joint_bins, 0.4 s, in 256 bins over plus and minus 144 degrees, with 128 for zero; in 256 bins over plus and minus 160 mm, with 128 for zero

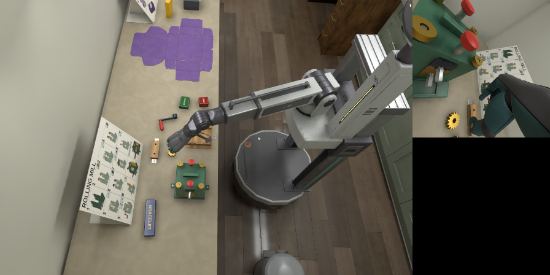R joints -19 91 124 1 -50 -33, 738 232 144, 24 -25 -94, 71 70 0, 21, tips 15 18 121, 16 73 123, 6 36 84, -9 31 76, -18 32 69. Torso joints 704. Base. Camera 688 820 1370, -7 -47 -88, -100 3 6

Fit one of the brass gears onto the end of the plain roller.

128 121 130 121 137 132 93 128 128 128 128 128 128 128 127 128 128 128 128 128 128 128 128 128 128 128
